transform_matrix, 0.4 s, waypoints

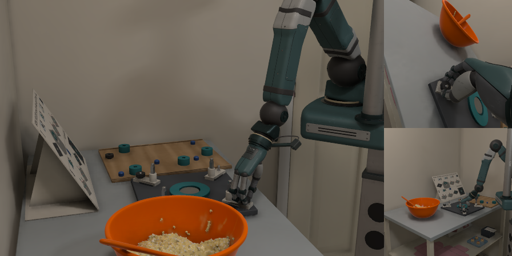R 189 443 45, 3 0 -100, 27 96 1, 20, tips 11 31 123, 24 64 125, 6 68 125. Base. Camera -313 1591 606, 48 -83 -28, -86 -50 0
matrix: -0.963 0.268 0.032 0.189 0.268 0.963 -0.002 0.443 -0.032 0.007 -0.999 0.045; gripper: 0.020; thumb: 0.011 0.031 0.123; index: 0.024 0.064 0.125; middle: 0.006 0.068 0.125
base: 0.000 0.000 0.000

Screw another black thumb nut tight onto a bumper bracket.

matrix: -0.854 0.506 -0.124 0.191 0.500 0.862 0.078 0.442 0.146 0.005 -0.989 0.045; gripper: 0.004; thumb: 0.020 0.060 0.111; index: 0.022 0.052 0.121; middle: 0.005 0.051 0.118
